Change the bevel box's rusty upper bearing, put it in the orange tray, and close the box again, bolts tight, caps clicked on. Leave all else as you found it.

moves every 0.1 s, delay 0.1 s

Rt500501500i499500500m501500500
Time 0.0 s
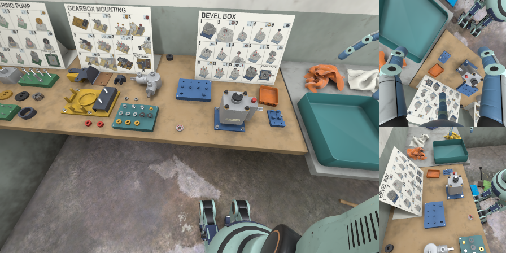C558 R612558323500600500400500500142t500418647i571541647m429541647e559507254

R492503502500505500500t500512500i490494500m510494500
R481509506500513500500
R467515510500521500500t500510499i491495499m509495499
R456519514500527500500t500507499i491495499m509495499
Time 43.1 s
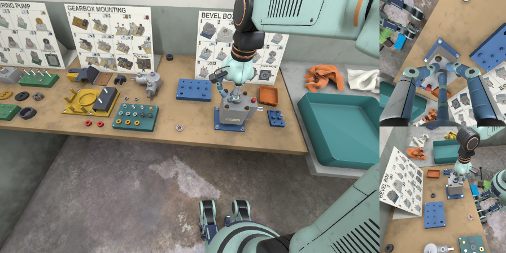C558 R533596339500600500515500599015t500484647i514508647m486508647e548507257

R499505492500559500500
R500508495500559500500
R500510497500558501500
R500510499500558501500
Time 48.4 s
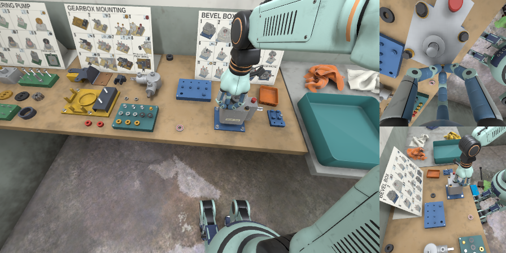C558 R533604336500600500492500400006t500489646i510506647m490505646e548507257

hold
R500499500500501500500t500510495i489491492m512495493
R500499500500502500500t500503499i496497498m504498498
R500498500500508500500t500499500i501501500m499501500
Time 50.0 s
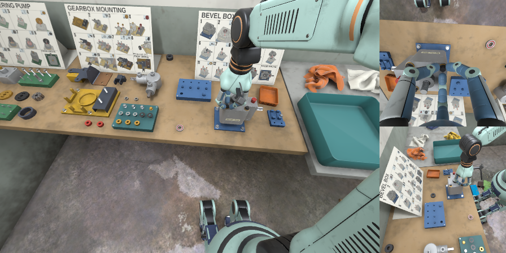C558 R533603336500600500430500572015t500484646i514508647m486507646e548507257

R500500500500560501500
R500500500500559501500
R500500500500559500500m500501500
R500500500500559500500
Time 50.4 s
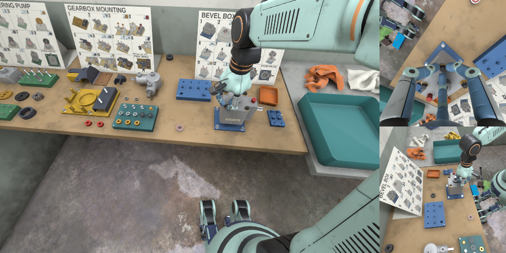C558 R533603336500600500512500599015t500484646i514508647m486507646e548507257

R500500500500560500500
R500500500500559500500
R500500500500560500500
R500500500500560500500
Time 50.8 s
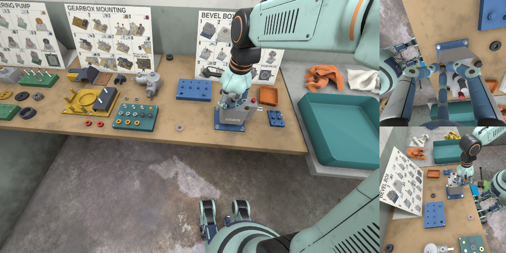C558 R533603336500600500585500553016t500484646i514508647m486508646e548507257

R500500500500560500500
R500501500500559500500
R500502500500559500500
R500503500500555500500
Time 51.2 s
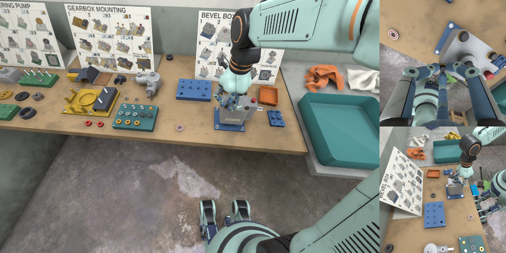C558 R533603336500600500594500467015t500484646i514507647m486508646e548507257

R500502500500535500500
R500501500500512500500
hold
hold
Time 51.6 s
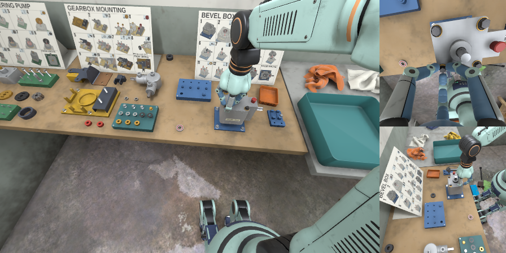C558 R533604336500600500573500431015t500484646i514507647m486508646e548508257

R500500500500498500500t500505500i495498500m504497500
R500500500500492500500
R500500500500473500500t500505500i495498500
R500500500500452500500t500501500i499499500m501500500
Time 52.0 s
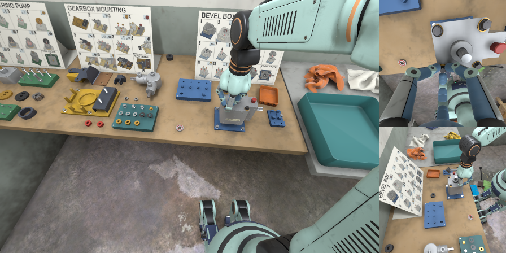C558 R533604336500600500580500439010t500487647i511507647m489506647e548508257

R500500500500443500500t500505497i493495496m507497496
R500500500500441500500t500510494i488491491m513494492
R500500500500440500500t500514492i484489488m517491489
R500499500500440500500t500513493i485489489m516492490
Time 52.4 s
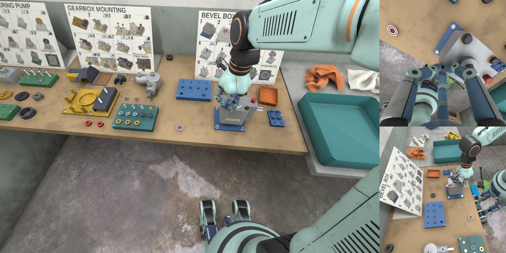C558 R533604336500600500598500519007t500489646i509506646m490505646e548508257

R500499500500441500500
R500499500500441500500i486490491
R500499500500440500500
R500499500500441500500
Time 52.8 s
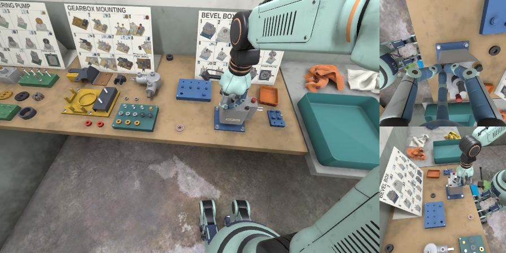C558 R533604336500600500547500589006t500489646i509506646m490505646e548508257

R500499500500441500500
R500499500500440500500
R500499500500440500500
R500499500500440500500
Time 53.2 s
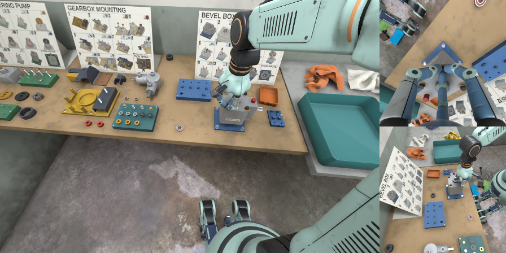C558 R533604336500600500460500592006t500489646i509506646m490505646e548507257

R500499500500441500500
R500499500500441500500i486489490m516493491
R500499500500440500500
R499499500500441500500
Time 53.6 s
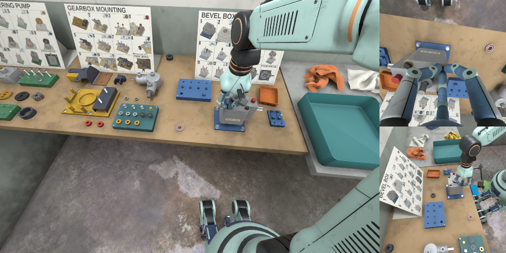C558 R533604336499600500403500526006t500489646i509506646m490506646e548508257

R499499500500441500500
R500499500501441500500
R500499500501441500500
R500499500500441499500
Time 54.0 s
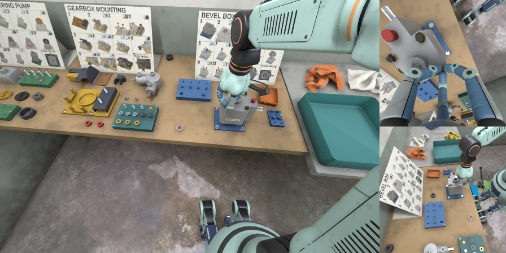C558 R533604336499600500419499441006t500489646i510506646m490506646e548508257

R500499500500441499500
R500499500500445500500
R500499500500465500500
hold
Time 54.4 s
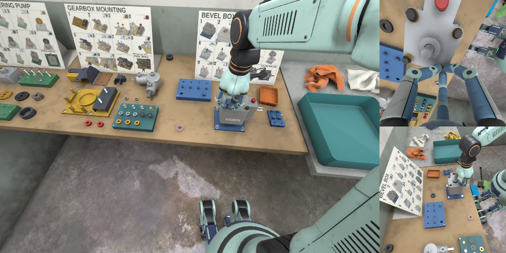C558 R533604336500600500488500401006t500489646i510506646m490506646e548508257

R500499500501498500500
hold
hold
hold
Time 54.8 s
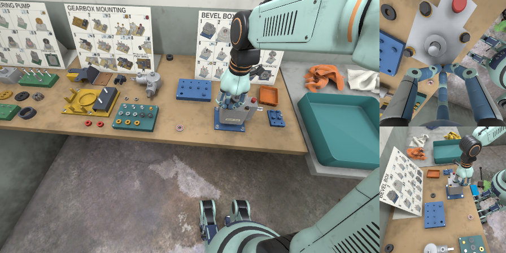C558 R533604336500600500492500400006t500489646i510506646m490506646e548507257

hold
hold
R500498500
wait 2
R500498500500502500500t500509495i489492493m511494493
R500497500500508501500t500503499i496497498m504498498
R500496500500527501500t500499500i501501500m499501500
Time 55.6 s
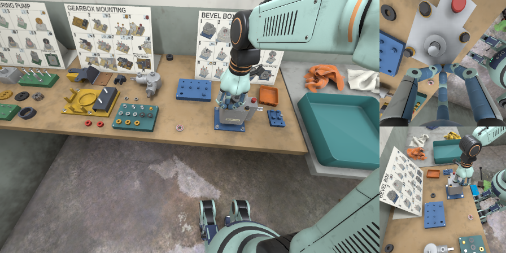C558 R533604336500600500490500401007t500489646i510506646m490506646e548507257

R500496500500548500500t500497500i502502500m497501500
R500498500499557500500
R500500500499560500500
R500501500500559500500t500499500i501501500
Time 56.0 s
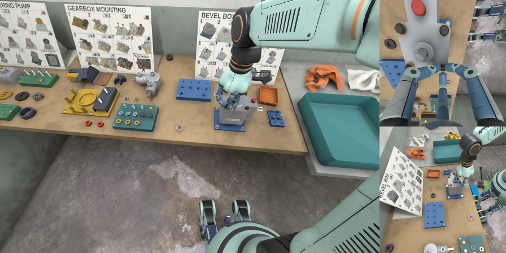C558 R533602336500600500427500431012t500486646i512507647m488507646e548507257

R500500499500559500500t500499500i501500500
R500500499500560500500i501500500m499501500
R500500500500560500500
R500500501500559501500m499501501
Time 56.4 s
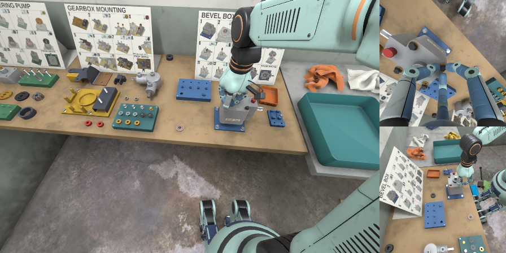C558 R533603336500600500401500513014t500485646i513508647m487508646e548507256

R500500500500559501500
R500500500499559500500
R500500500499558500500
R500500500500559500500
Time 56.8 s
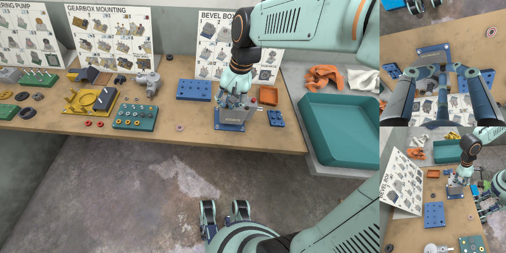C558 R533602336500600500448500585015t500485646i513508647m486508647e548507257

R500500500500559500500
R500500500500560500500
R500500500500560500500
R500500500500560500500
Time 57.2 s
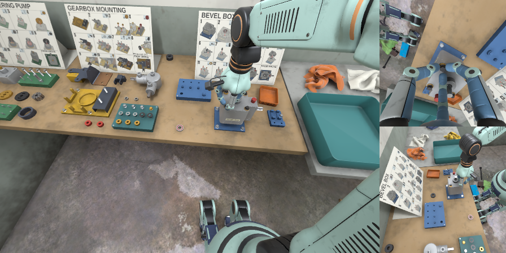C558 R533603336500600500523500597015t500485646i513508647m486508647e548507257

R500500500500559501500
R500500500500560500500
R500500500500560500500
R500500500500559500500
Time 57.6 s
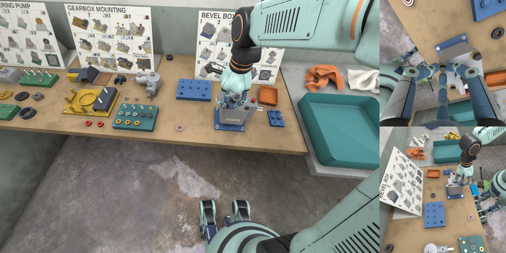C558 R533603336500600500595500533015t500485646i513508647m486508647e548507257

R500500500500560500500
R500502500500559500500
R500503500500555500500
R500502500500534500500
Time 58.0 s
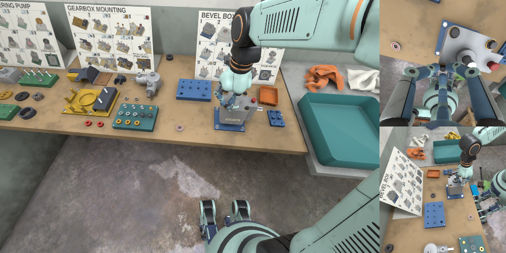C558 R533603336500600500585500448015t500485646i513508647m486508647e548507257

R500501500500513500500
hold
hold
hold
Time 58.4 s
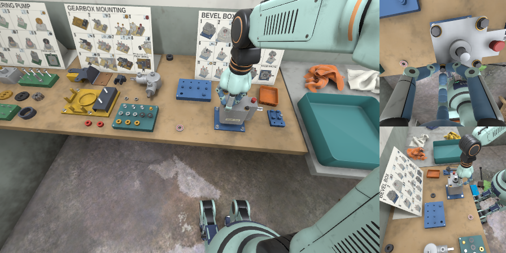C558 R533603336500600500572500431015t500485646i513508647m486508647e548508257

hold
hold
R500501500
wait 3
R499500500500498500500t500504500i495497500m505497500
R499500499500492500500
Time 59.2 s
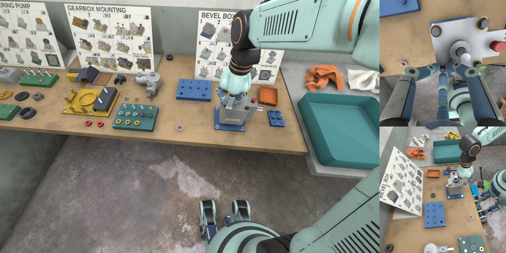C558 R533604336500600500572500431015t500485646i513508647m486508647e548508257

R500500499500472500500t500505500m505497499
R500500500500452500500t500501500i498499499m502499499
R500500500500442500500t500505497i492495495m507496496
R500500500500441500500t500510494i486491491m514493492
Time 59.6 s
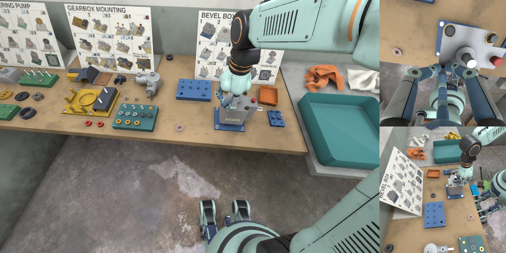C558 R533604336500600500597500475009t500488647i511507648m489506647e548508257

R500500500500440500500t500513493i483488488m518491489
R500500500500441500500
R500499500500441500500i484489489
R500499500500441500500
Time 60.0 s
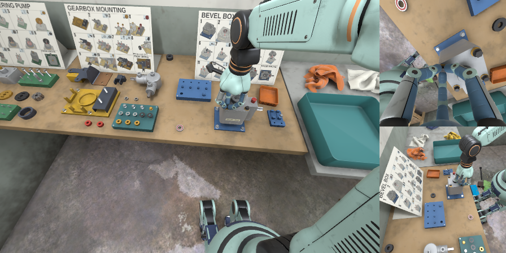C558 R533604336500600500580500560006t500489646i510506646m490505647e548508257

R499500500500441500500
R499499500500441500500
R500499500500441500500
R499500500500441500500
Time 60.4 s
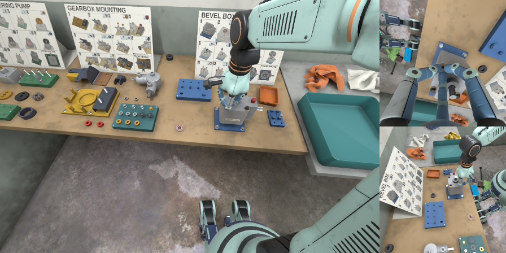C558 R533604336500600500514500599006t500489646i510506646m490505647e548508257

R499499500500441500500
R499499500500441500500i485489490m518492489
R499499500500441500500
R500499500500440500500
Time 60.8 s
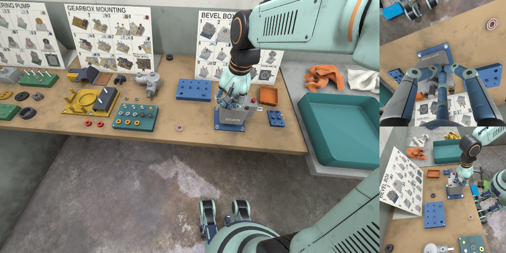C558 R533604336500600500425500566006t500489646i510506646m490505647e548507257

R500500500500440500500
R499499499500440500500
R499499499500442500500
R500500499500440500500
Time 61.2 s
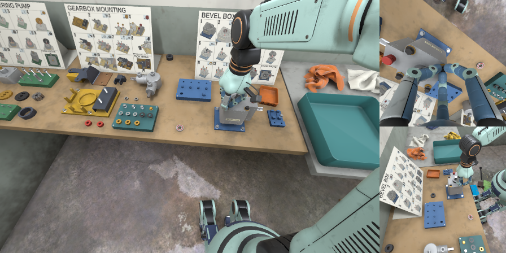C558 R533604336500600500402500482006t500488646i510506646m490505646e548507257

R500499499500441500500i485489490m517493490
R500499500500441500500
R500500500500441500500
R500500499501444500500
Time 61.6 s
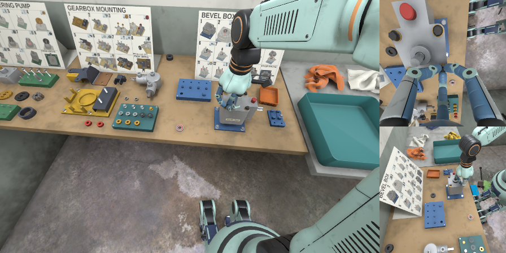C558 R533604336499600499452499412006t500489646i510505646m491506646e548508257

R500499499501465500500
R500499500500488500500
R500500500t500511494i487491492m514494492
Rt500509496i489492494m511495494
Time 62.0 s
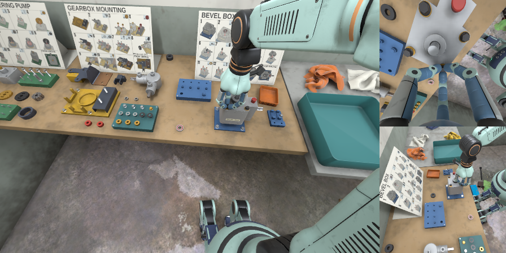C558 R533604336500600500493500400006t500489646i511505647m491506646e548507257

Rt500506497i492494496m509496496
R500499500500502500500t500502499i497498499m503499499
R500498500500508500500t500499500i501500500m499500500
R500498500500528500500t500497499i502501499m498501499
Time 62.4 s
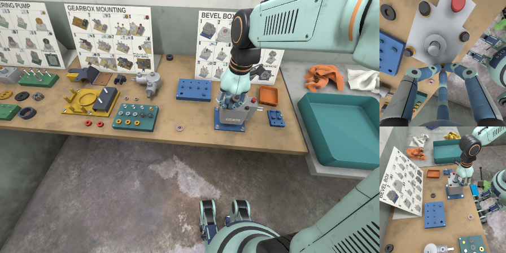C558 R533603336499600500487500401009t500487647i512506648m490506647e548507257

R500498500500548500500t500497499i502501499m498501499
R500498500500556500500t500498500
R500499500500559500500t500500501i501501500
R500500500500559500500m498501500
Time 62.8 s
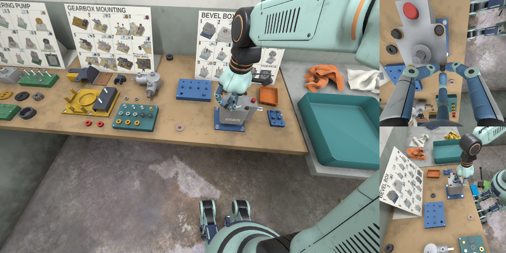C558 R533602336500600500420500439014t500485646i514507647m488507646e548507256

R500500500499559500500t500500501i500501500
R500500500499559500500t500499500
R500501500500559500500i500501500
R500500500500559500500
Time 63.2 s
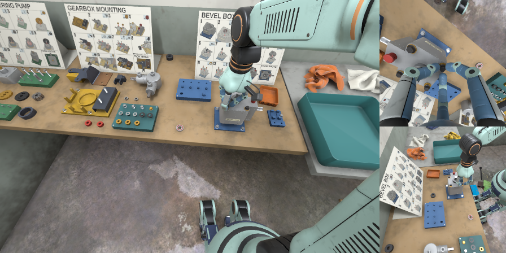C558 R533603336500600500403500524015t500484647i514508647m487508646e548507257

R500500500500560500500
R500500500500559500500
R500500500500560501500
R500500500500559501500
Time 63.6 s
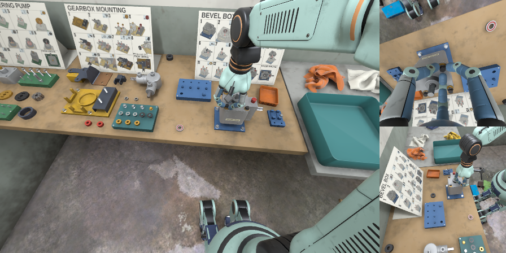C558 R533603336500600500448500585016t500484647i514508647m486508646e548507257

R500500500500560500500
R500500500500560500500
R500500500500559500500
R500500500500559500500
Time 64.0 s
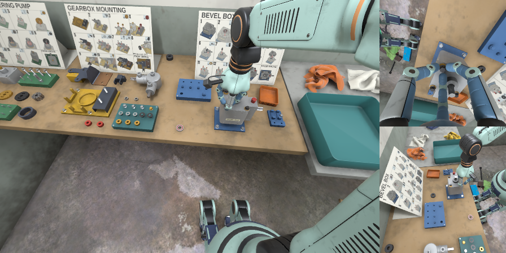C558 R533603336500600500544500590016t500484647i514508647m486508646e548507257

R500500500500560501500
R500500500500560501500
R500500500500560500500
R500500500500559500500
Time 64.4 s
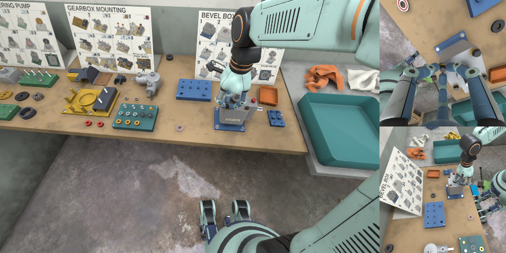C558 R533603336500600500597500522016t500484647i514508647m486508646e548507257

R500500500500560500500
R500502500500559500500
R500503500500555500500
R500502500500535500500
